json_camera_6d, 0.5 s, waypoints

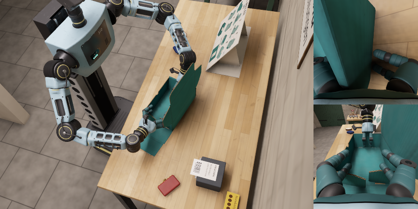R 8 40 1431, 53 -62 58, 85 39 -35, 70, tips 19 -43 129, 19 43 129, -19 43 129, -19 -43 129. L 140 -68 1598, -8 76 64, 54 -50 67, 32, tips 19 22 109, 19 -26 111, -19 -27 111, -19 22 109. Base. Camera 2119, -10 -54 -84
{"right": {"position": [0.008, 0.040, 1.431], "rotation": [0.009, -0.681, -0.732, 0.850, 0.391, -0.353], "gripper": 0.070, "thumb": [0.019, -0.043, 0.129], "index": [0.019, 0.043, 0.129], "middle": [-0.019, 0.043, 0.129], "ring": [-0.019, -0.043, 0.129]}, "left": {"position": [0.140, -0.068, 1.598], "rotation": [-0.836, -0.403, 0.373, 0.543, -0.504, 0.672], "gripper": 0.032, "thumb": [0.019, 0.022, 0.109], "index": [0.019, -0.026, 0.111], "middle": [-0.019, -0.027, 0.111], "ring": [-0.019, 0.022, 0.109]}, "base": [0.000, 0.000, 0.000]}

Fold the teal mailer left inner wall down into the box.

{"right": {"position": [0.002, 0.027, 1.391], "rotation": [-0.044, -0.724, -0.689, 0.863, 0.320, -0.391], "gripper": 0.064, "thumb": [0.019, -0.040, 0.129], "index": [0.019, 0.038, 0.129], "middle": [-0.019, 0.038, 0.129], "ring": [-0.019, -0.038, 0.129]}, "left": {"position": [0.139, -0.108, 1.549], "rotation": [-0.838, -0.407, 0.363, 0.540, -0.523, 0.659], "gripper": 0.057, "thumb": [0.019, 0.032, 0.116], "index": [0.019, -0.048, 0.123], "middle": [-0.019, -0.043, 0.122], "ring": [-0.019, 0.032, 0.116]}, "base": [0.000, 0.000, 0.001]}
